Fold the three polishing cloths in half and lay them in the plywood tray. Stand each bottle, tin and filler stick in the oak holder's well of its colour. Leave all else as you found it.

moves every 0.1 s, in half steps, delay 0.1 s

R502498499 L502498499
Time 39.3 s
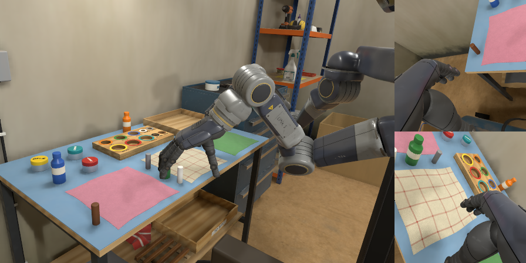C520 R530586521500600500400500501096t515488623i521606624m504606625r487607622l472604602e609589539 L501576394500600500600500499096t515512623i521394624m504394625r487393622l472396602e573575424

B500500496
B500500487
L503500498 B500500474
B500500461
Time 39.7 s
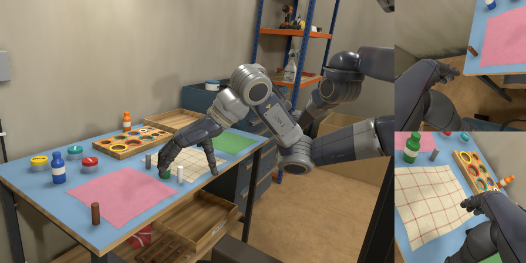C520 R533586525500600500400500505096t515488623i521606624m504606625r487607622l472604602e613589540 L499576399500600500600500495096t515512623i521394624m504394625r487393622l472396602e573575427

B500500449
L502498499 B500500441
B500500434
R502498496 B500500429
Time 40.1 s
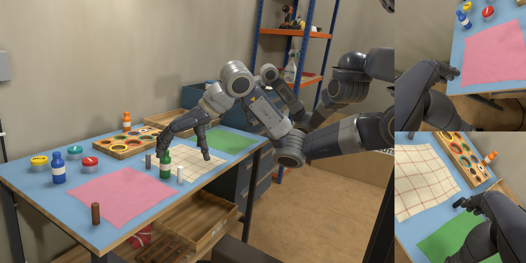C520 R551586544500600500403500522096t515488623i521606624m504606625r487607622l472604602e632589544 L496576425500600500597500478096t515512623i521394624m504394625r487393622l472396602e572575439

B500500427
B500500427
B500500430
B500500435
